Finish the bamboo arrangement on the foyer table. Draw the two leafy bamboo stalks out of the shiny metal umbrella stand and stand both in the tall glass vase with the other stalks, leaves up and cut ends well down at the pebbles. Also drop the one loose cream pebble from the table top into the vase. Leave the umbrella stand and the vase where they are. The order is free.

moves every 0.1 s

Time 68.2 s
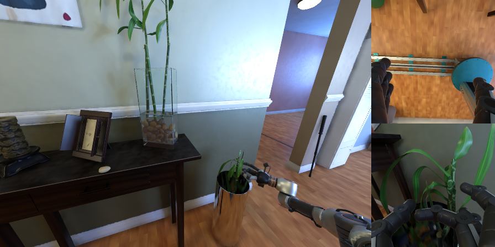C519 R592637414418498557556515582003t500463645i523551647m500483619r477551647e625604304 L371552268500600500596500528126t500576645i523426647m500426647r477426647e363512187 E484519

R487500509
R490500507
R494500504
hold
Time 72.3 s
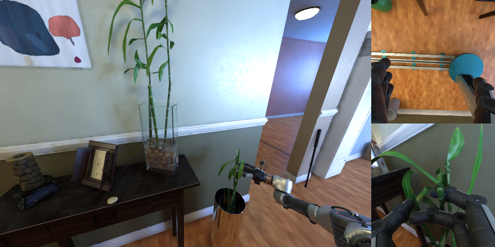C519 R587635417418498557556515582000t500461645i523504638m500478614r477505638e623605306 L372550268500600500596500528126t500576645i523426647m500426647r477426647e363512187 E484519

R500477500e500478500 L500478500e500478500
R500478500e500478500 L500478500e500478500
R499478500e500478500 L500479500e500479500
R500478500e500479500 L500479500e500479500
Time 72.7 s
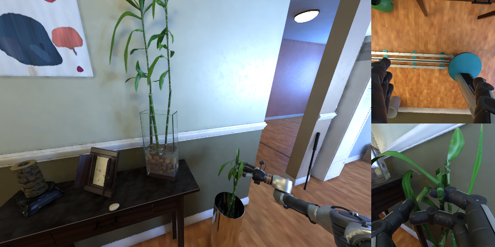C519 R587635417418498557556515582000t500461645i523504638m500478614r477505638e623605306 L372550268500600500596500528126t500576645i523426647m500426647r477426647e363512187 E484519

R500479499e500479500 L500479500e500479500
R500480500e499479501 L500480500e500479500
R500479500e499479501 L500479500e500479500
R500478500e500479500 L500479500e500479500
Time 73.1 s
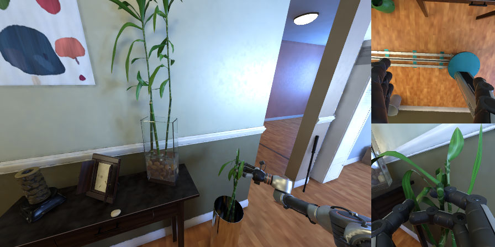C519 R587635417418498557556515582000t500461645i523504638m500478614r477505638e623605306 L372550268500600500596500528126t500576645i523426647m500426647r477426647e363512187 E484519

R500479500e500479500 L500479499e500479500
R500479500e500479501 L500479499e500480499
R500478500e500479500 L499479500e500479500
R500478500e500479500 L499479500e500479500
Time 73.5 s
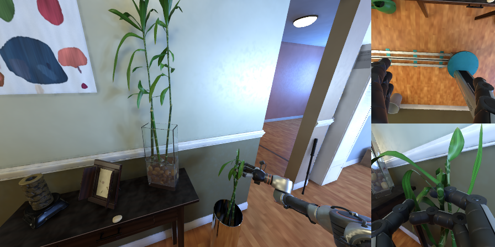C519 R587635417418498557556515582000t500461645i523504638m500478614r477505638e623605306 L371550268500600500596500528126t500576645i523426647m500426647r477426647e363512187 E484519

R500481499e499480501 L500481500e500480500
R500484499e497482502 L500484500e499482500
R499487500e496486502 L500488500e498485500
R499491500e497491502 L500492500e500491500
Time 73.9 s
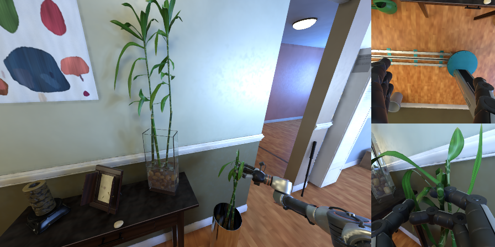C519 R587637417418498557556515582000t500461645i523504638m500478614r477505638e622606307 L371552268500600500596500528126t500576645i523426647m500426647r477426647e363513187 E484519

R500496500e501495501 L500495500
Re502498501 L500498500
hold
hold
hold
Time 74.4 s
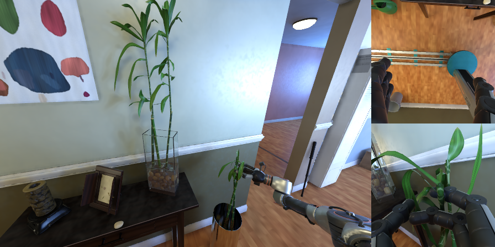C519 R587637417418498557556515582000t500461645i523504638m500478614r477505638e622605307 L371552268500600500596500528126t500576645i523426647m500426647r477426647e363512187 E484519

R498485498500501500500 L499512496500503500500t500494500i500506500m500506500r500506500
R496471495501503499500 L498526493500507500500t500489500i500511500m500511500r500511500
R494459492502505498500 L497535489500509500500t500488500i500512500m500512500r500512500
R492450490502505498500 L497540488499510501500t500490500i500511500m500511500r500511500
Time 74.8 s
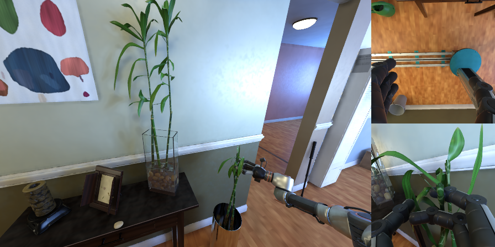C519 R586626415420498560560513579000t500461645i523504638m500478614r477505638e632598300 L371562265500600500598500519113t500567645i523436647m500436647r477436647e358520185 E484519

R492446490501505499500 L498541488499511501500t500492500i500511500m500511500r500511500
R492447490502505499500 L498541489499511501500t500494500i500511500m500511500r500511500e488535491
R491446490502505498500 L498542489499511501500t500494500i500511500m500511500r500511500e492531489
R491446491502506498500 L498542488499511501500t500494500i500511500m500511500r500511500e498520486
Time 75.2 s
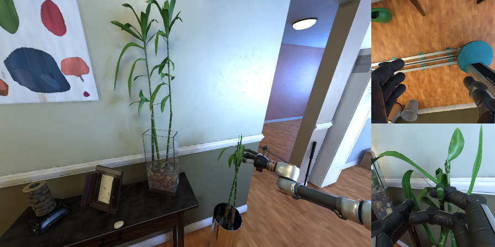C519 R583605412425498566566510575000t500461645i523504638m500478614r477505638e643584291 L370578261498600499600502504095t500560646i523447647m500447647r477447647e353536181 E484519

R490446491502505499500 L498541488500511501500t500493499i500511500m500511500r500511500
R489446492502504499500 L498541488500511501500t500492499i500511500m500511500r500511500
R489447494501505499500 L499541490499512501500t500491500i500512500m500512500r500512500
R488447494501505499500 L500542492499512501500t500490500i500512500m500512500r500512500
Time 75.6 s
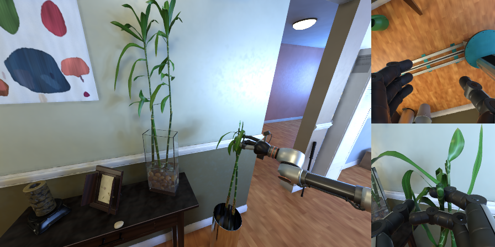C519 R578578408431498573572506569000t500461645i523504638m500478614r477505638e647573286 L369600255497600498599503484073t500551645i523461647m500461647r477461647e354539175 E484519

R486447494501504499500 L503542495500513500500t500489500i500505500m500505500r500505500
R486447495501504499500 L507541499500514500500t500490500i500505500m500505500r500505500
R486448497501503500500 L511538505500515501500t500490500
R485449498501503500500 L515535512500515501500t500489500
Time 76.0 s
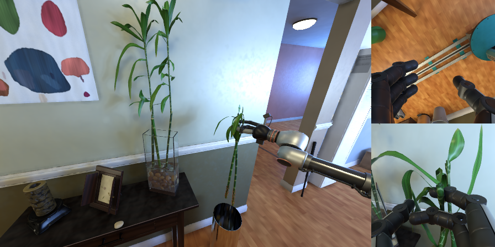C519 R572558406435498576576504565000t500461645i523504638m500478614r477505638e647569286 L371616255496600498594503466056t500542645i523468647m500468647r477468647e352543178 E484519

R484449498 L521530518500515501500t500494499i500505499m500505499r500505499
R483449498500502500500 L524524523500515501500t500499500i500501500m500501500r500501500
R482448498500503500500 L527517527500515501500t500497500
R482448499 L529512530499514501500t500490498i500503499m500503499r500503499
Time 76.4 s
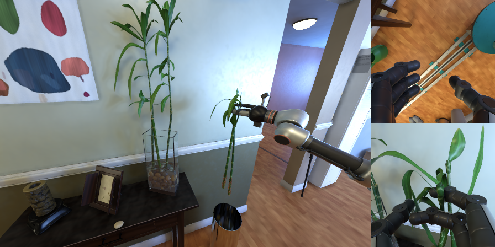C519 R564532405439498579579504561000t500461645i523504638m500478614r477505638e643571295 L382629265494600499582504442047t500535645i523471647m500471647r477471647e345563194 E484519

R482448498 L529508532499512501500t500498500i500499500m500499500r500499500
R482448497501500501500 L529505533500511501500t500499500
R483448495e477489530 L530503533500511501500e508541556
R483448494501499501500e477483528 L530502533500512501500i500499500m500499500r500499500e510525556
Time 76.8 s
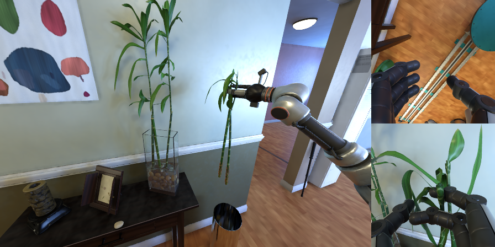C519 R556509404439498579579504561000t500461645i523504638m500478614r477505638e633568309 L395632279493600499570504428043t500531645i523470647m500470647r477470647e346587218 E484519

R482448493501498502500 L529502533500512501500e510510553
R482449492501497502500 L529503532500511501500e510499551
R482450491502496502500 L529503532500511501500e511492549
R483450490502496502500 L529502532500511500500e513489547
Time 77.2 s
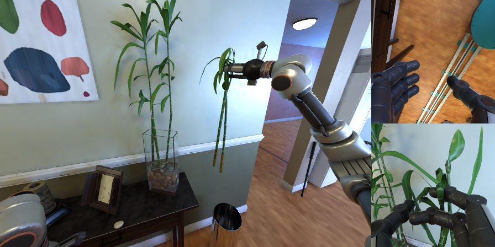C519 R548486400435495576576505565000t500461645i523504638m500478614r477505638e621559320 L408633294491600500556505417044t500532645i523470647m500470647r477470647e351589242 E484519

R483450488501495503500 L529502533500511500500e515491544
R483450487502494503500 L529502533500511500500e518493542
R483450487502493503500 L529502533500511500500e521494540
R483450487502493503500 L528503532500511500500
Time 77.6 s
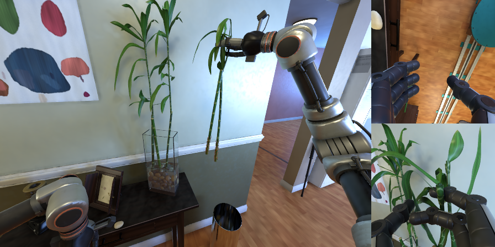C519 R541467396429491570570506571000t500461645i523504638m500478614r477505638e610545327 L420634307491600500543504410044t500532645i523470647m500470647r477470647e359585261 E484519

R483450486502493504500 L525504534501511500500
R482450485502493504500 L521504537501511500500
R482451486502493503500 L514505540500511500500
R482451487502493503500 L507507541500511501500
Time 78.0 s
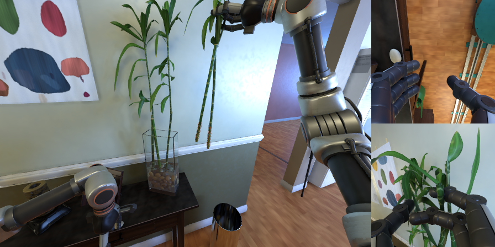C519 R532442389421486560560507580000t500461645i523504638m500478614r477505637e596530328 L431637326490599501524503403044t500532645i523470647m500470647r477470647e370586275 E484519

R478455490502492503500 L500508541501510501500
R474460494502492503500 L495508540501509500500
R469471503502492503500 L492507532501506500500
R465483511501493502500 L492506523501504500500
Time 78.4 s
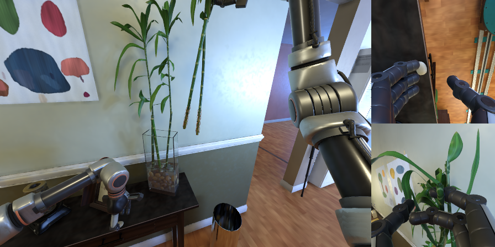C519 R520424386415482549548507587000t500461645i523504638m500478614r477504637e580514325 L430640343489599502512503401044t500532645i523470647m500470647r477470647e378585283 E484519

R466494515501494501500t500502500m500507507 L495503513
R469500516501494501500t500503499m500509509 L498501504
R474501514500496501500t500505498m500509510
R480501511500497501500t500506498
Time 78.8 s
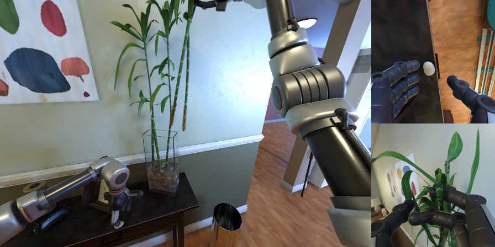C519 R506423393411481540540507591000t500461645i523503637m500477614r477504637e566506322 L428641346489599502510503401044t500532645i523470647m500470647r477470647e379585283 E484519

R488501506t500508498
Rt500508498
hold
hold
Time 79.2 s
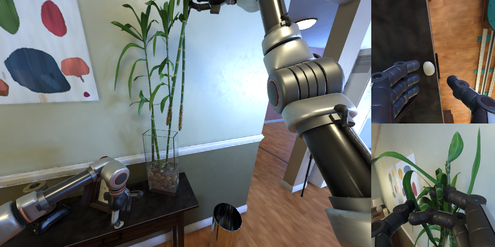C519 R502424394410480539538507592000t500463644i523504637m500477614r477504637e563504320 L428641346489599503510504401044t500532645i523470647m500470647r477470647e379585283 E484519

hold
hold
hold
R500499500
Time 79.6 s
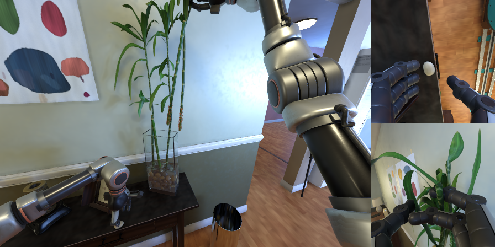C519 R503424394410480539538507592000t500464643i523504637m500477614r477504637e563504320 L428641346489599503510504401044t500532645i523470647m500470647r477470647e378585283 E484519

hold
hold
hold
hold
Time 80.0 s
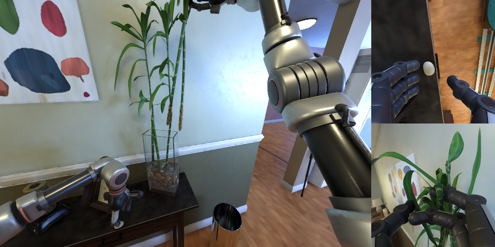C519 R503424394410480539539507592000t500464643i523504637m500477614r477504637e562503320 L428641346489599503510504401044t500532645i523470647m500470647r477470647e378585283 E484519

hold
hold
hold
hold
